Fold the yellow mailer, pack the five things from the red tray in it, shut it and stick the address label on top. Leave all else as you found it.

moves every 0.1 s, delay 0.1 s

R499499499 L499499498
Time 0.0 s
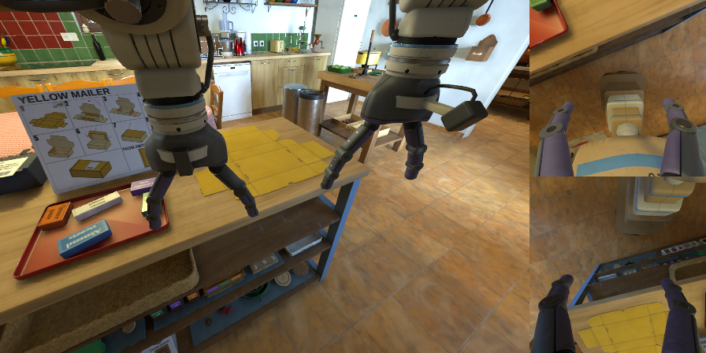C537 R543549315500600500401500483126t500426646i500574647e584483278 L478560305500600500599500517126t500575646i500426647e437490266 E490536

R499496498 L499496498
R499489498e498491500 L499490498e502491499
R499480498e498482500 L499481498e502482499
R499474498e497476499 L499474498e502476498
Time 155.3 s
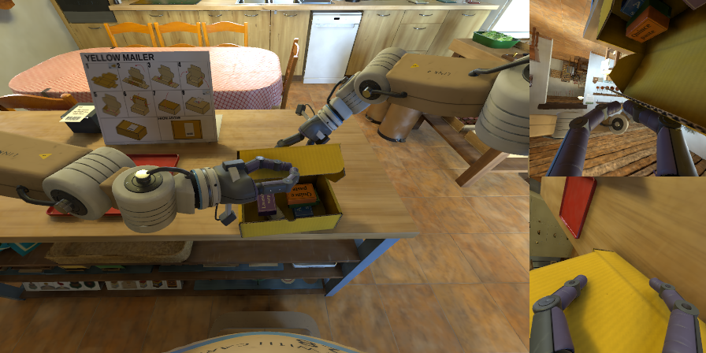C548 R512596348433573483560566545092t500446646i500555647e581530304 L513569315586525545450520584000t500513642i500502640e398541297 E500548

Rt500499500 Lt500487493i500518488
Lt500493497i500509495
Rt500498500 Lt500500499i500501500
Lt500507502i500492504
Rt500498499 Lt500508503i500490505
Rt500498499
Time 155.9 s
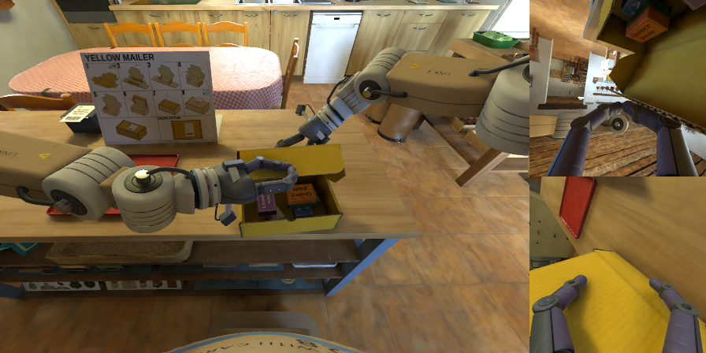C548 R512596348433573483560566545093t500446646i500555647e581530304 L514569315586525545450520584001t500516643i500498643e398541297 E500548

Lt500493497i500512493
Rt500498500 Lt500481490i500530479
Lt500477488i500533475
Rt500497500 Lt500484492i500522484
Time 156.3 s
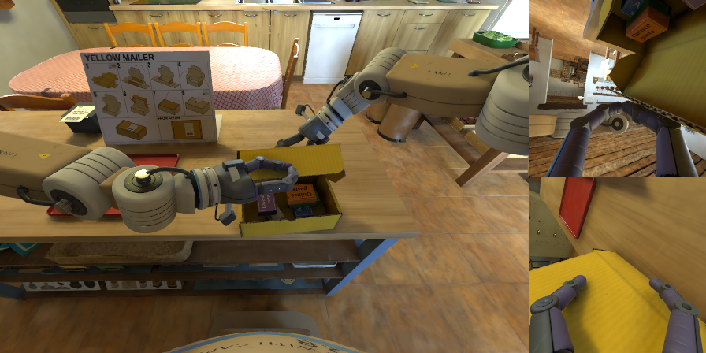C548 R512596348433573483560566545093t500445646i500555647e581530304 L513569315586525545450520584000t500513641i500502640e398541297 E500548

Lt500490495i500514491
Lt500497498i500505497
Lt500503501i500497502
Lt500509503i500489505
hold
Lt500501500i500501500
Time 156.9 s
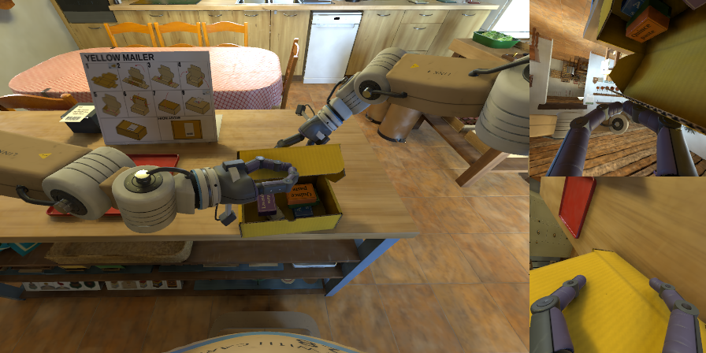C548 R512596348434573483560566545093t500445646i500555647e581530304 L514569315586525545450520584005t500517643i500496643e398541297 E500548

Lt500487495i500521488
Lt500477488i500534475
Lt500479489
Rt500497500 Lt500486493i500519487
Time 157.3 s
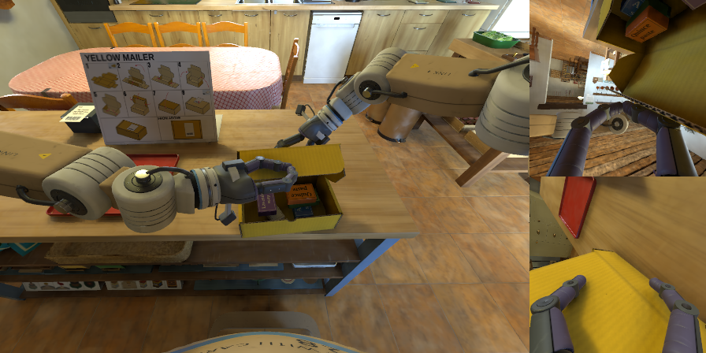C548 R512596348434573483560566545094t500445646i500555647e581530304 L513569315586525545450520584000t500513642i500502640e398541297 E500548

Lt500493497i500510494
Lt500499499i500502499
Lt500506502i500493504
Lt500509503i500489505
Lt500507502i500491504
Lt500494497i500510494
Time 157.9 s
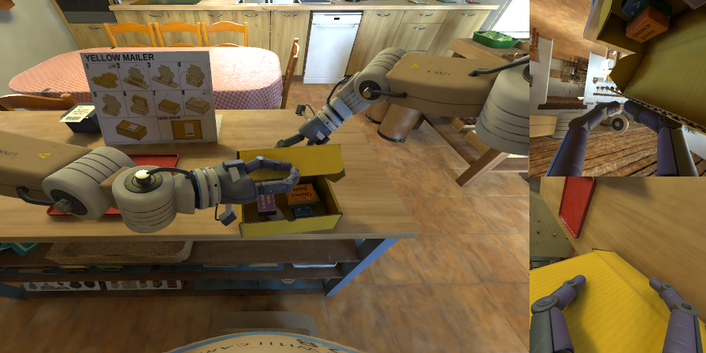C548 R512596348434573483560566545094t500445646i500555647e581530304 L514569315586525545450520584006t500517643i500494644e398541297 E500548

Lt500482491i500528481
Lt500476488i500533475
Lt500483492i500523484
Lt500490495i500515491
Lt500497499i500506497
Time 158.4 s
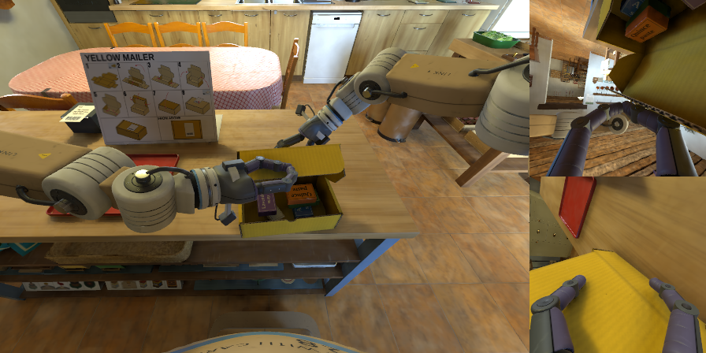C548 R512596348434573483560566545094t500444646i500555647e581530304 L513569315586525545450520584000t500513642i500501640e398541297 E500548

Rt500498500 Lt500503501i500498501
Lt500509503i500490505
Li500490505
Lt500499500i500502500
Lt500486494i500522487
Lt500476487i500535473
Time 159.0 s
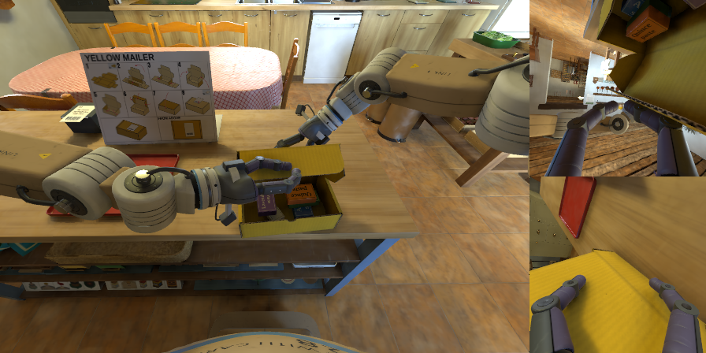C548 R512596348434573483560566545094t500444646i500555647e581530304 L514569315586525545450520584002t500516643i500497643e398541297 E500548

Lt500480489i500527479
Lt500487493i500519487
Lt500493497i500510494
Lt500500499i500502499
Lt500506502i500493503
Lt500509503i500489505
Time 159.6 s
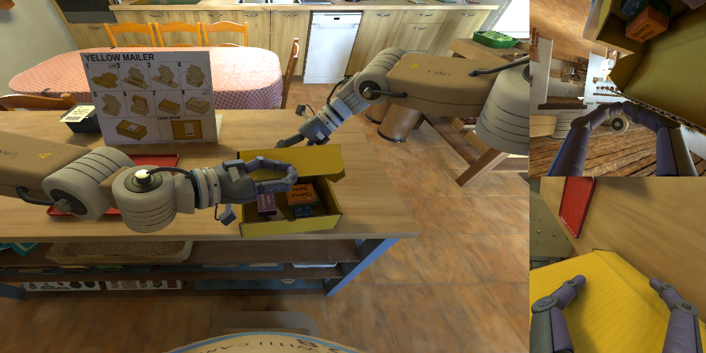C548 R512596348434573483560566545094t500444646i500555647e581530304 L514569315586525545450520584000t500515642i500500641e398541297 E500548

L500500499i500491504
Rt500499500 Lt500497499i500506497
Lt500485493i500525485
Lt500476487i500535474
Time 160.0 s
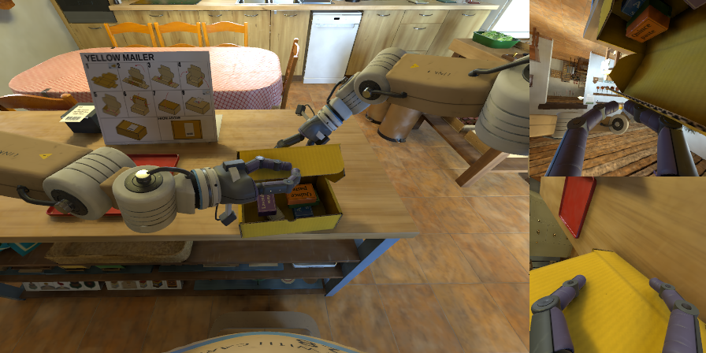C548 R512596348434573483560566545094t500444646i500555647e581530304 L513569315586525545450520584000t500513642i500501641e398541297 E500548

Lt500481490i500525481
Lt500488494i500516489
Lt500495498i500507496
Lt500501501i500499501
Rt500499499 Lt500508503i500490505
Lt500508503i500490505
Lt500506501i500493503
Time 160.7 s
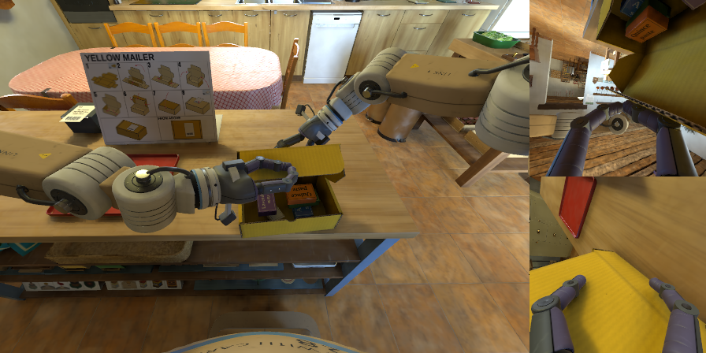C548 R512596348434573483560566545094t500445646i500555647e581530304 L514569315586525545450520584003t500516643i500497643e398541297 E500548

Lt500494497i500511494
Lt500482492i500528482
Rt500499500 Lt500476488i500534475
Lt500483492i500523484
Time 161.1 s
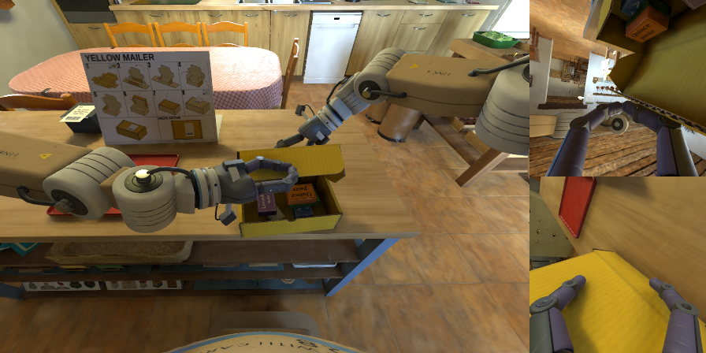C548 R512596348434573483560565545094t500445645i500555647e581530304 L513569315586525545450520584000t500513642i500502640e398541297 E500548

Rt500499501 Lt500490495i500514491
Lt500496498i500506497
Lt500503501i500497502
Lt500508503i500490505
hold
Lt500499499i500502498
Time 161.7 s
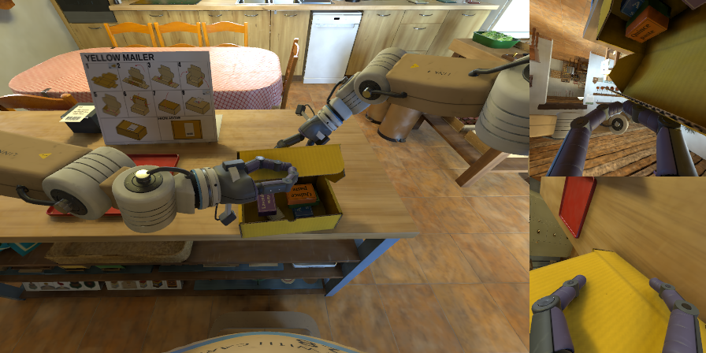C548 R512596348434573483560566545094t500445646i500555647e581530304 L514569315586525545450520584004t500516644i500496644e398541297 E500548

Lt500486494i500522486
Lt500476487i500534474
Lt500480489i500527480
Lt500487493i500518488
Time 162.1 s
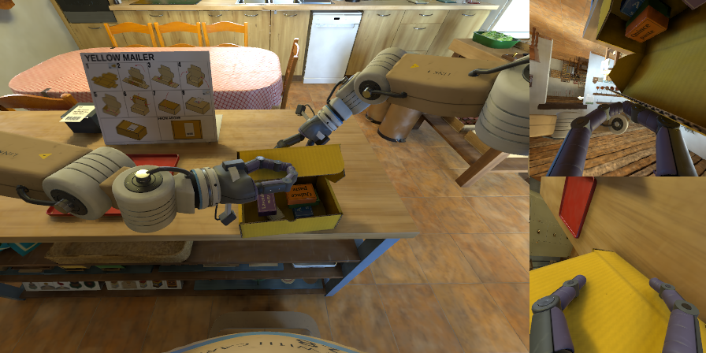C548 R512596348433573483560566545094t500445646i500555647e581530304 L513569315586525545450520584000t500513642i500502640e398541297 E500548

Lt500493497i500509495
Rt500499499 Lt500500499i500501500
Lt500507502i500492504
Lt500508503i500489505
Lt500507502i500491504
Lt500493497i500512493
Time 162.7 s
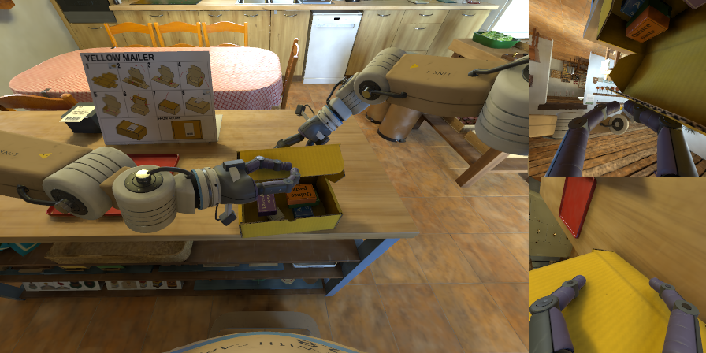C548 R512596348434573483560565545094t500445646i500555647e581530304 L514569315586525545450520584008t500517643i500493645e398541297 E500548

Lt500481491i500530480
Lt500476488i500533475
Rt500499501 Lt500484491i500522484
Lt500490495i500514491
Lt500497498i500505497
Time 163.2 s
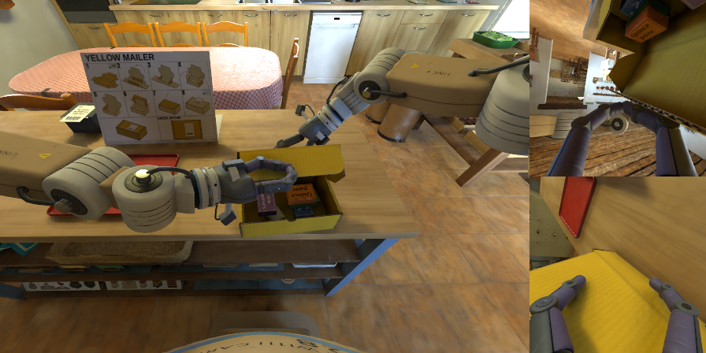C548 R512596348434573483560566545094t500445646i500555647e581530304 L513569315586525545450520584000t500513642i500502640e398541297 E500548

R500499497 L501500497502501501500t500503501i500497502
R500499495499499500500 L501502495507501504500t500509503i500489505
R499499494498498501500 L500503493512501507500
R499499493498498501500 L500504493515501508500t500498499i500505497
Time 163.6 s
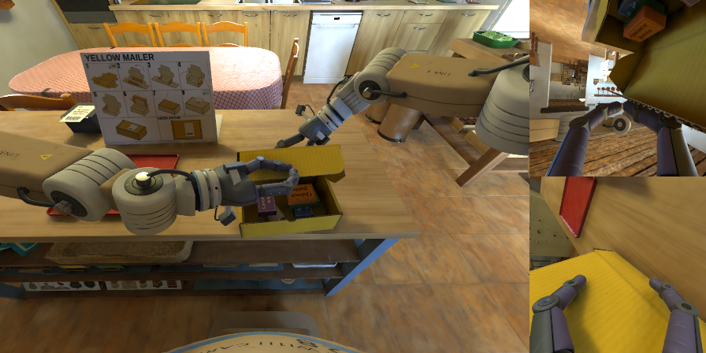C548 R512596348433572482560566545093t500445647i500555647e581530304 L514570314585526546450513586004t500517643i500496643e398541297 E500548

R499498492498498502500t500498499 L500505493515501508500t500484493i500525485
R500498492498498502500 L500505492515501508500t500475487i500534475
R500498494498498501500 L500503493513500508500t500482490i500524482
R500499495 L500501495t500488494i500516489
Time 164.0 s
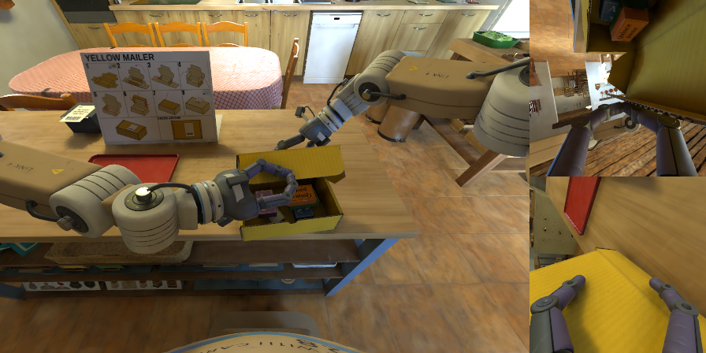C548 R512595345432570478557569544095t500444646i500555647e580531304 L513572312582525551451486586000t500513641i500503640e400547298 E500548

L500500497t500495498i500508496
R500499497500500500500 Lt500502501i500499501
Rt500501500 Lt500508503i500490505
Lt500509503i500489505
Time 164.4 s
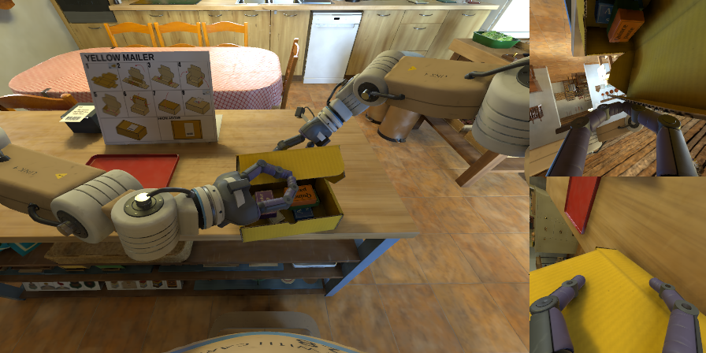C548 R512595345432570477557570543094t500444646i500555647e580531304 L513572311582525551451484586000t500515642i500499642e401548298 E500548

Lt500497499i500505497
Lt500483492i500525483
Rt500500501 Lt500476487i500534474
Lt500481489i500525480
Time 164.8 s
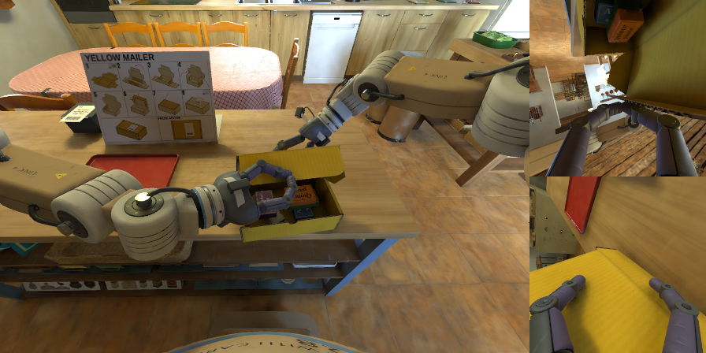C548 R512595345432570477557570543094t500444646i500555647e580531304 L513572312582525551451484586000t500513641i500503639e401548298 E500548

Rt500501501 Lt500487493i500518488
R500499498t500501500 Lt500493497i500509494
Lt500500499i500501500
Lt500507502i500492504
Lt500509503i500489505
Lt500506502i500494503
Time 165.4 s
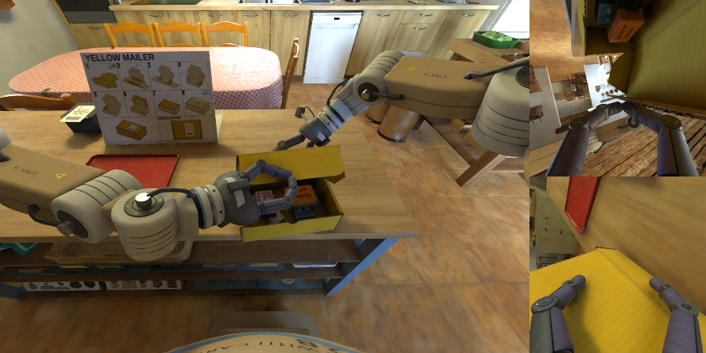C548 R512595345432570477557570543094t500444646i500555647e580531304 L513572311582525551451484586001t500515642i500498642e401548298 E500548

Rt500502500 Lt500492497i500515492
Lt500479490i500531478
Lt500477489i500531477
Lt500485493i500519486
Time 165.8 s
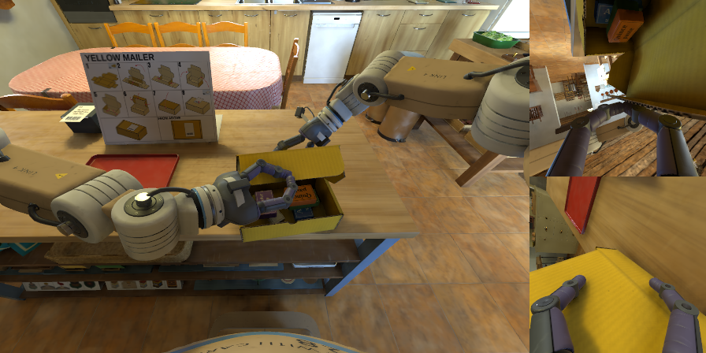C548 R512595345432570477557570543094t500445646i500555647e580531304 L513572312582525552451484586000t500513641i500503639e401548298 E500548

Lt500492496i500511493
Lt500498499i500503499
Lt500505502i500494503
Lt500509503i500489505
Lt500506502i500494503
Lt500492497i500513493
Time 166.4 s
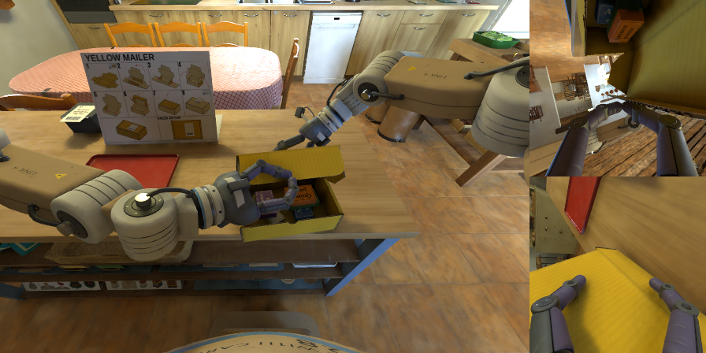C548 R512595345432570477557570543094t500445646i500555647e580531304 L513572311582525551451484586002t500515642i500497642e401548298 E500548

Lt500479490i500531479
Lt500477488i500530477
Lt500485493i500520486
Lt500492496i500512493
Lt500498499i500504498
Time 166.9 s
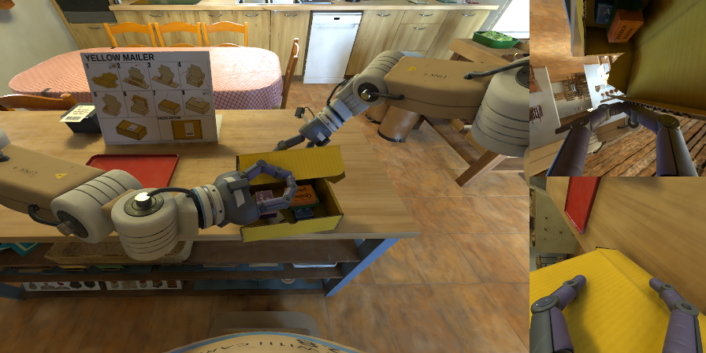C548 R512595345432570477557570543094t500445646i500555647e580531304 L513572311582525551451484586000t500513642i500502640e401548298 E500548

Lt500505502i500495503
Lt500509503i500489505
hold
Lt500494498i500510494
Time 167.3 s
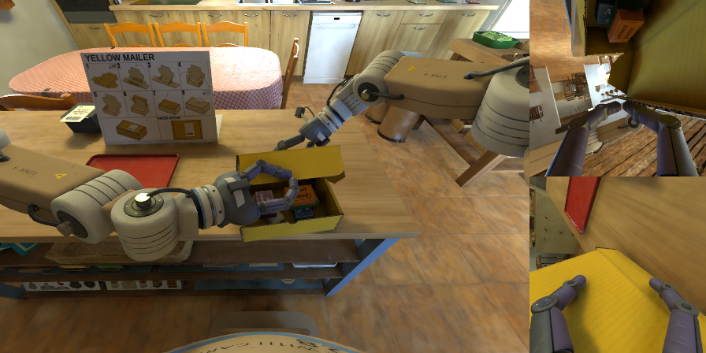C548 R512595345432570477557570543094t500445646i500555647e580531304 L513572311582525551451484586008t500518643i500493644e401548298 E500548

Lt500481491i500529480
Lt500476487i500533475
Lt500484492i500522485
Lt500490495i500513492
Lt500497499i500505498
Lt500503501i500496502
